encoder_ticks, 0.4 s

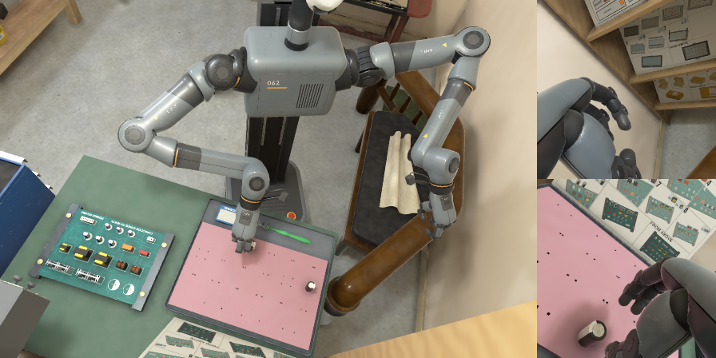R joints 44 66 -72 135 22 -90 105, 481 -159 93, 2 0 -100, 92 -39 2, 45, tips 16 16 124, 26 77 125, 6 77 124, -13 40 66. L joints -9 112 -9 130 54 -44 77, 512 379 183, 1 0 -100, -97 -26 -1, 11, tips 17 -28 107, 26 -65 109, 6 -44 75, -13 -40 66. Torso joints 655. Base. Camera 863 -225 1164, -48 13 -87, 11 99 8
2544,2793,1231,3583,2302,1028,3248,45,16,16,124,26,77,125,6,77,124,-13,40,66,1942,3323,1940,3528,2657,1546,2926,11,17,-28,107,26,-65,109,6,-44,75,-13,-40,66,655,0,0,2048

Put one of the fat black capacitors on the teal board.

2536,2767,1213,3560,2281,1031,3257,45,16,15,124,26,77,125,6,77,124,-13,40,66,1946,3310,1940,3527,2656,1537,2919,11,17,-28,108,26,-66,109,6,-44,75,-13,-40,66,656,0,0,2048
